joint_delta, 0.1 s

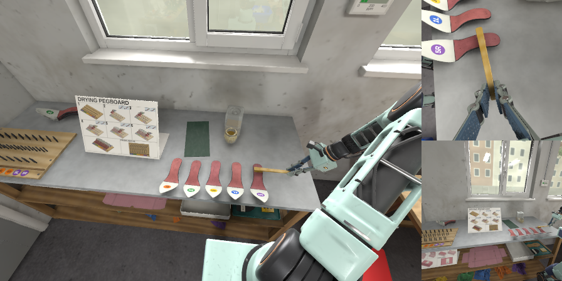R joints 43 55 6 93 26 51 32, 459 -193 54, 6 49 -87, 100 -2 5, 13. Torso joints 405. Base. Head 6 49. Camera -3 143 758, 66 7 -75, 10 -99 0

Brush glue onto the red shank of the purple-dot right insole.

R581476546599536415381497 B500500500 E499500
